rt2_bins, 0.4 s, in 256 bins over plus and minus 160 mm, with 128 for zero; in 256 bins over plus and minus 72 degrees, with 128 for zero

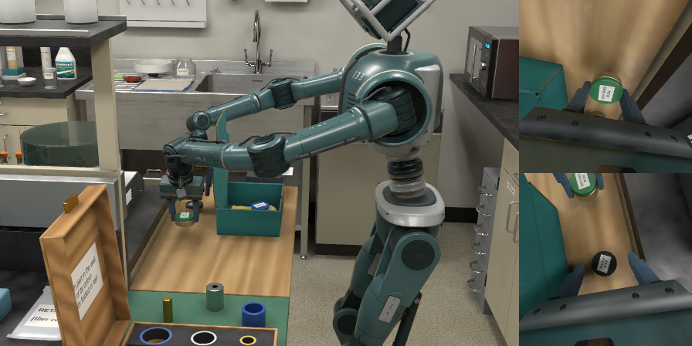R 578 -63 61, 3 51 -86, 100 -3 1, 78. L 571 100 48, -1 -26 -97, 100 -3 0, 52. Base. Camera 250 1772 760, 7 -94 -33, -100 -7 1

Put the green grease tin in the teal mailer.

0 128 128 128 128 128 128 74 137 189 150 128 128 146 162 128 128 128
